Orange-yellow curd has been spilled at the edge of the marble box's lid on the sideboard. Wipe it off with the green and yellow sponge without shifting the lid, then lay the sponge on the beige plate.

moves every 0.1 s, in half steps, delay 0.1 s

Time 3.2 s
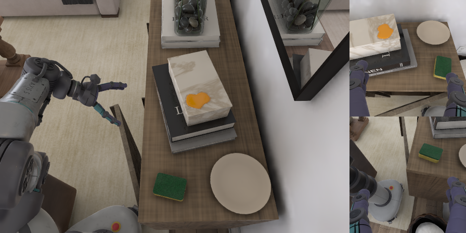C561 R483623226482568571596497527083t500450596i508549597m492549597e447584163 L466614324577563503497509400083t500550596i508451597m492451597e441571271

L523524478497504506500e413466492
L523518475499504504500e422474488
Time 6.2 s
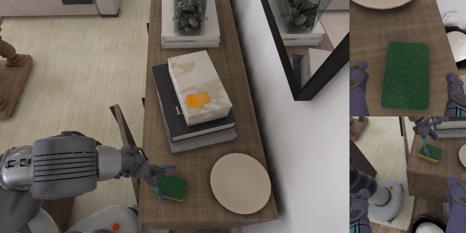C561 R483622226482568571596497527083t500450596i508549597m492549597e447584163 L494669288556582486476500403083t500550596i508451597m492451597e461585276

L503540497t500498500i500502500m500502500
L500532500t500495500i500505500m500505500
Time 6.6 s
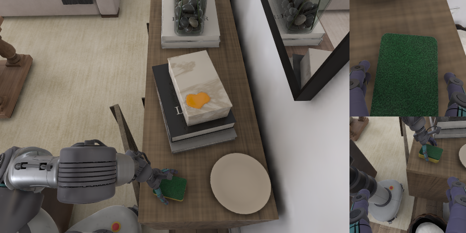C561 R483623226482568571596497527083t500450596i508549597m492549597e447584163 L494676288556582486476500403078t500545596i508456597m492456597e465591276

Lt500489500i500511500m500511500
Lt500492500i500511500m500511500
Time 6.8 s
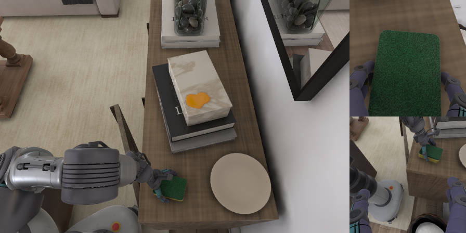C561 R483623226482568571596497527083t500450596i508549597m492549597e447584163 L494676288556582486476500403065t500539596i508462597m492462597e466591276

Lt500494500i500510500m500510500
Lt500494500i500504500m500504500
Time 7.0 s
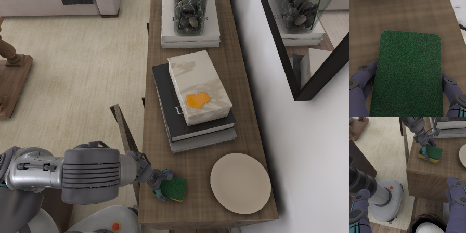C561 R483623226482568571596497527083t500450596i508549597m492549597e447584163 L494676288556582486476500403059t500537596i508466597m492466597e466591276

Lt500493500i500504500m500504500
Lt500492500i500505500m500505500
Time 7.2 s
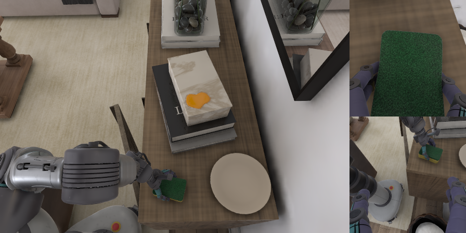C561 R483623226482568571596497527083t500450596i508549597m492549597e447584163 L494676288556582486476500403057t500535596i508468597m492467597e466591276

Lt500497500
Lt500496500
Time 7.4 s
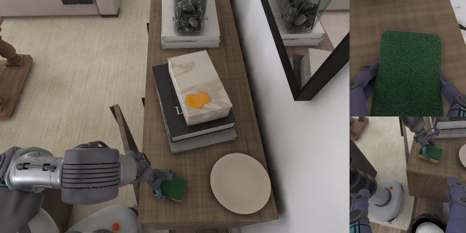C561 R483623226482568571596497527083t500450596i508549597m492549597e447584163 L494676288556582486476500403054t500534596i508468597m492468597e466591276

L500500500t500497500i500502500m500502500
L499486501t500490500i500507500m500507500
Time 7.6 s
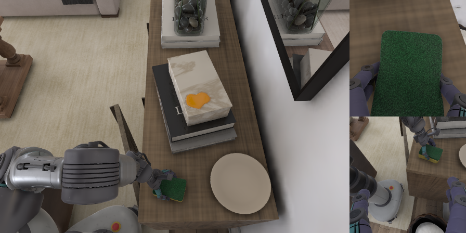C561 R483623226482568571596497527083t500450596i508549597m492549597e447584163 L494676288556582486476500403054t500534596i508469597m492469597e465591276

L500466503t500484499i500511499m500511499
L502446510500498500500t500483498i500512499m500512499
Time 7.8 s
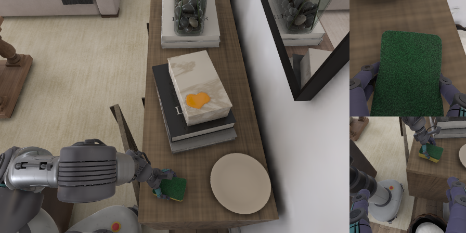C561 R483623226482568571596497527083t500450596i508549597m492549597e447584163 L494673288556582486476500403051t500532596i508469597m492470597e465590276

L504430517500494500500t500485498i500512499m500512499e432420525
L507418525500486500500t500485497i500513498m500513498
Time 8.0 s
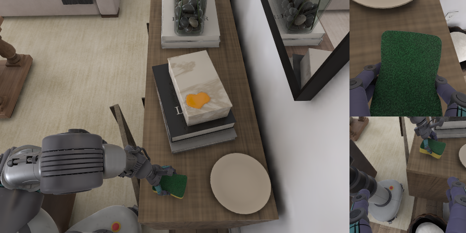C561 R483623226482568571596497527083t500450596i508549597m492549597e447584163 L495666290556582486477500403043t500527596i508473597m492473597e461584278

L510410533500478500500t500486497i500514498m500513498
L512410538500474500500t500486497i500514498m500513498
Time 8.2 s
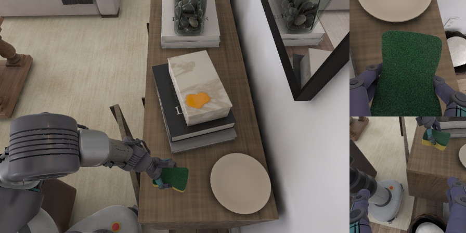C561 R483623226482568571596497527083t500450596i508549597m492549597e447584163 L496654294557582491486500401036t500523596i508476597m492476597e449572285

L513416536501474501500t500486497i500513498m500513498
L510440528500480500500i500513498
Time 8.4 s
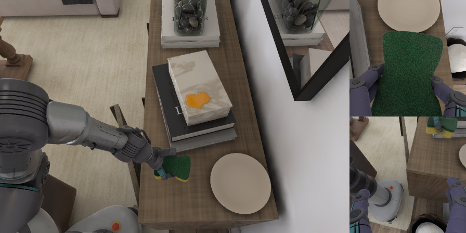C561 R483623226482568571596497527083t500450596i508549597m492549597e447584163 L497646297557582496493500400033t500522595i508478597m492478597e444569289

L505470521500486500500t500486496i500513497m500512497
L502488515500490503500t500486496m500512497e475496515
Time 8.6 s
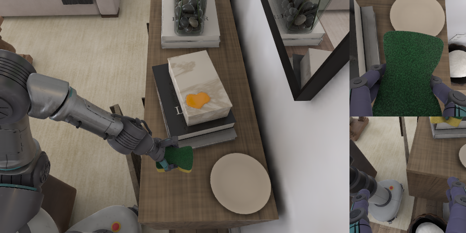C561 R483623227482568571596497527083t500450596i508549597m492549597e447584163 L499639301557582500501500400030t500521595i508480597m492480597e434568303

L504488514501492501500i500512497e485488478
L505486515501492499500e487488470
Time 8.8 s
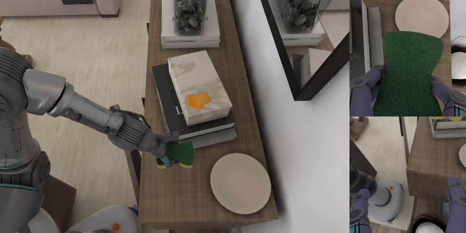C561 R483623226482568571596497527083t500450596i508549597m492549597e447584163 L499638302557582502503500400029t500520595i508480597m492480596e434568303

L507484517501490499500t500487496i500512497m500511497e487490470
L507482517500490500500e487490470
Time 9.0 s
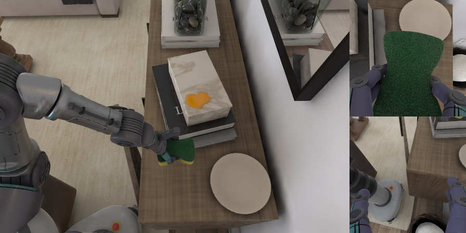C561 R483623226482568571596497527083t500450596i508549597m492549597e447584163 L500636304557582504507500400028t500520595i508481597m492481596e434567299

L510478528499488499500m500511497e491492471
L520470556499480499500t500487496
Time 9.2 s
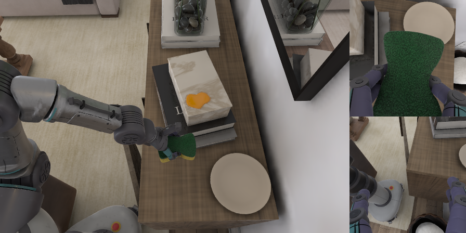C561 R483623226482568571596497527083t500450596i508549597m492549597e447584163 L500634306557582506511500401027t500520595i508481597m492481596e434566296

L528468579500474500500m500511497
L532478590501474499500
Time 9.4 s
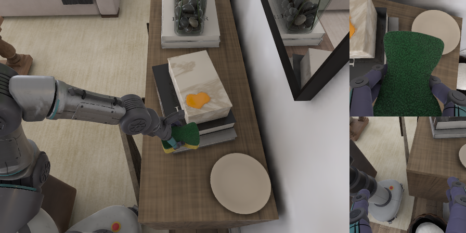C561 R483623226482568571596497527083t500450596i508549597m492549597e447584163 L504629315556582512522500402027t500520595i508481597m492481596e436567295

L530490589501476499500
L525502579500482500500
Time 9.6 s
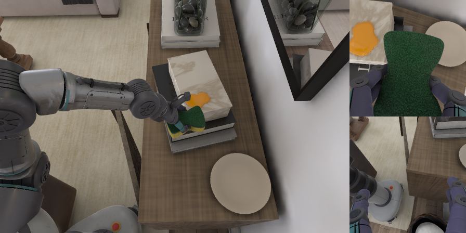C561 R483623226482568571596497527083t500450596i508549597m492549597e447584163 L507627325555582517530500405027t500520595i508481597m492481596e439569298

L523508567500488500500
L518510554
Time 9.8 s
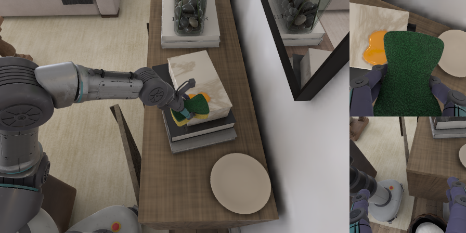C561 R483623226482568571596497527083t500450596i508549597m492549597e447584163 L510628333554582520535500406027t500520595i508481597m492481596e443571301

L512508538
L505504518
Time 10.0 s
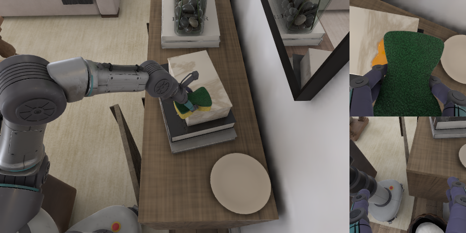C561 R483623226482568571596497527083t500450596i508549597m492549597e447584163 L511628337554582520535500406027t500520595i508481597m492481596e444572303

hold
L500504500500498500500
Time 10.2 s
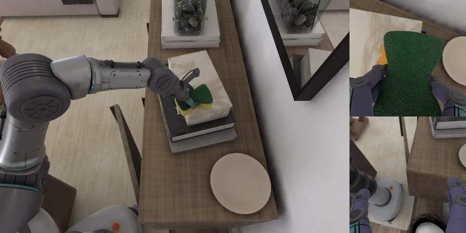C561 R483623226482568571596497527083t500450596i508549597m492549597e447584163 L512628338554582520535500406027t500520595i508481597m492481596e445573304

hold
hold
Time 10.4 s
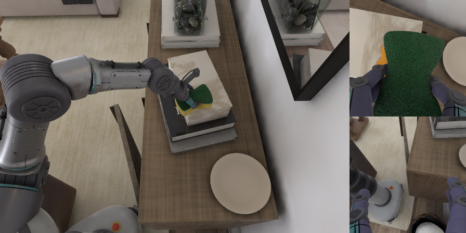C561 R483623226482568571596497527083t500450596i508549597m492549597e447584163 L512629338554582521536500407027t500520595i508481597m492481596e445573304

hold
L499502499
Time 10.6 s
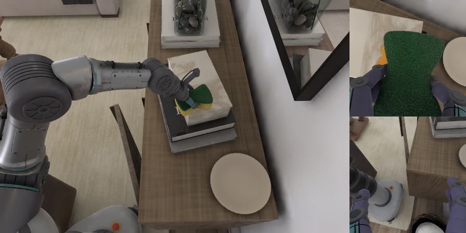C561 R483623226482568571596497527083t500450596i508549597m492549597e447584163 L512629338554582521536500407027t500520595i508481597m492481596e445573304

hold
L500500497
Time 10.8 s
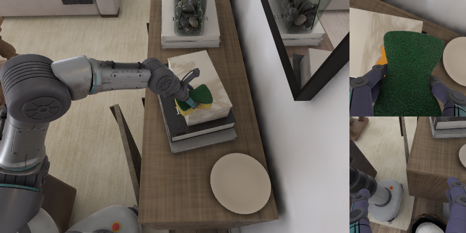C561 R483623226482568571596497527083t500450596i508549597m492549597e447584163 L512629338554582521536500407027t500520595i508481597m492481596e445573304

hold
L500502500
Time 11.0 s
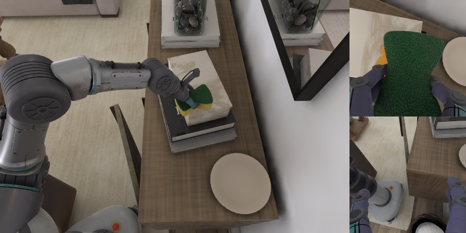C561 R483623226482568571596497527083t500450596i508549597m492549597e447584163 L512628338554582521536500407027t500520595i508481597m492481596e445573304

hold
L499504501
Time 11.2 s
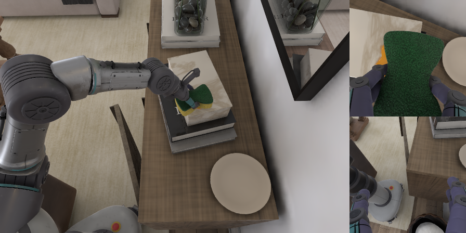C561 R483623226482568571596497527083t500450596i508549597m492549597e447584163 L512628338554582521536500407027t500520595i508481597m492481596e445573304

L502510513
L507516528
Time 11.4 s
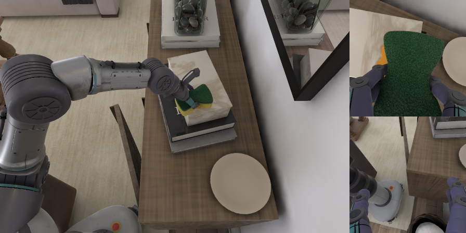C561 R483623226482568571596497527083t500450596i508549597m492549597e447584163 L512629338554582521536500407027t500520595i508481597m492481596e445573304

L511522539
L512528546
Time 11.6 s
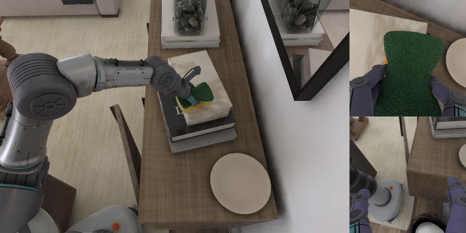C561 R483623226482568571596497527083t500450596i508549597m492549597e447584163 L514631343554582521536500407027t500520595i508481597m492481596e447576308

L511530542
L507532534
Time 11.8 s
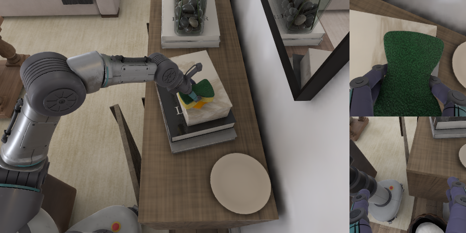C561 R483623226482568571596497527083t500450596i508549597m492549597e447584163 L515633347554582521536500407027t500520595i508481597m492481596e448578310

L505528521
L502524510
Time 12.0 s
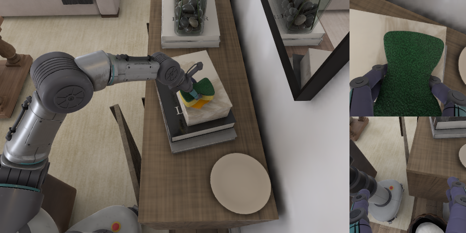C561 R483623226482568571596497527083t500450596i508549597m492549597e447584163 L515636350554582520536500407027t500520595i508481597m492481596e449581313

L500518503
L499512501
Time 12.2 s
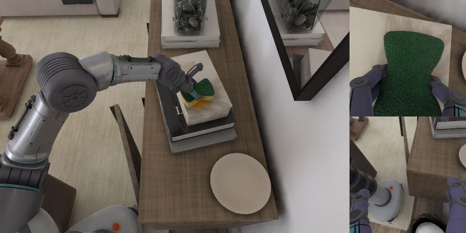C561 R483623226482568571596497527083t500450596i508549597m492549597e447584163 L516639351554582521536500407027t500520595i508481597m492481596e450582315

L500508500
hold
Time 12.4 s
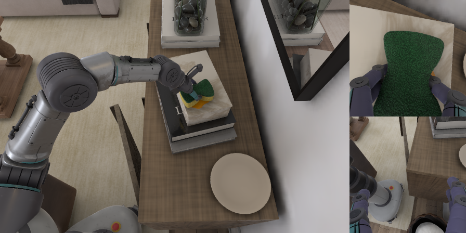C561 R483623226482568571596497527083t500450596i508549597m492549597e447584163 L516639351554582521536500407027t500520595i508481597m492481596e450583315

L499504499
L499506499
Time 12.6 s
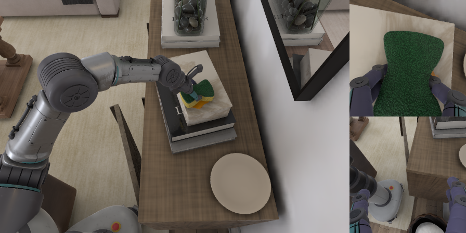C561 R483623226482568571596497527083t500450596i508549597m492549597e447584163 L516640351554582521536500407027t500520595i508481597m492481596e451583315

L500506500
L500506500
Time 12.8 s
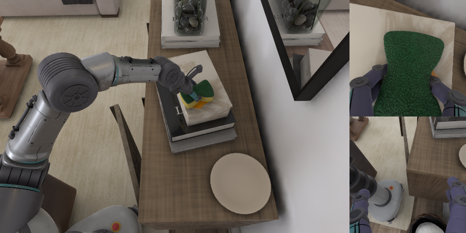C561 R483623226482568571596497527083t500450596i508549597m492549597e447584163 L516640351554582521536500407027t500520595i508481597m492481596e451583315

hold
L500506500
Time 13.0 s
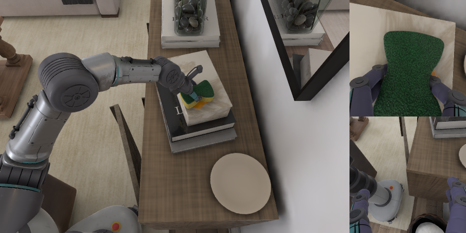C561 R483623226482568571596497527083t500450596i508549597m492549597e447584163 L516640351554582521536500407027t500520595i508481597m492481596e451583315

L500506500
L499506499
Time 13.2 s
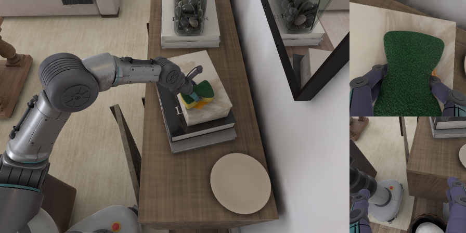C561 R483623226482568571596497527083t500450596i508549597m492549597e447584163 L516641351554582521536500407027t500519595i508481597m492481596e451584315

L499508499
L500508500
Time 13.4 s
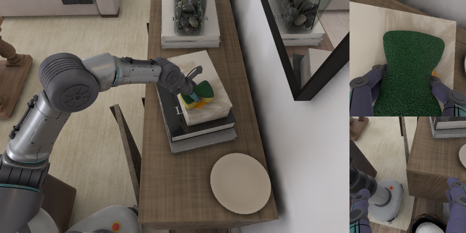C561 R483623226482568571596497527083t500450596i508549597m492549597e447584163 L516641351554582521536500407027t500519595i508481597m492482596e451584315

hold
hold
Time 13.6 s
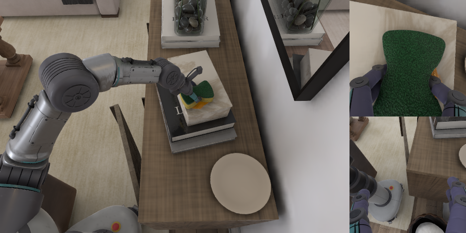C561 R483623226482568571596497527083t500450596i508549597m492549597e447584163 L516641351554582521536500407027t500519595i508481597m492482596e451584315

hold
hold
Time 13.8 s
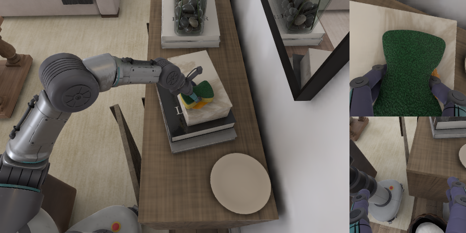C561 R483623226482568571596497527083t500450596i508549597m492549597e447584163 L516641351554582521536500407027t500519595i508481597m492482596e451584315

hold
hold
